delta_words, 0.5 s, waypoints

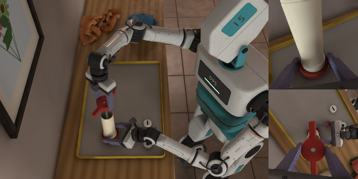R -172 1134 866, 0 100 0, 74 1 -68, 66. L -171 1383 866, -77 50 39, 45 0 89, 84. Base. Camera 1410, -3 77 63, 100 4 0

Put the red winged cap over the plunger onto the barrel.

R down 30 away 1 ccw 1 close 10 L left 1 down 1 tipaway 0 close 10
